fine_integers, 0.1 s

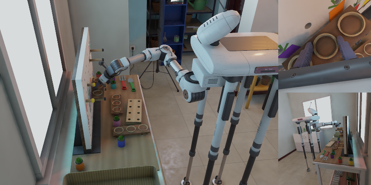R 810 -219 252, 58 -32 -74, -48 -88 1, 57. Base. Camera 679 1201 1116, -8 -83 -55, -100 9 0
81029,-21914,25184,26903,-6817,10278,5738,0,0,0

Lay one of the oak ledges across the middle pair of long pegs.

81147,-21837,24983,26897,-6814,10292,4740,-3,-2,0
